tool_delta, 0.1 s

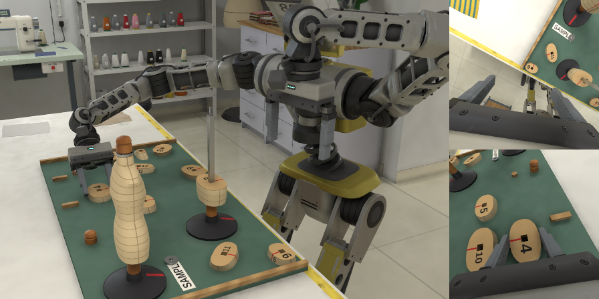R -327 586 1174, 31 67 -67, -91 0 -42, 57. L 130 326 836, 0 100 0, -67 0 74, 110. Base. Camera 613, 0 38 93, 100 0 0

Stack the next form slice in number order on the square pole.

R516495493500500500490 L500500500 B500500500
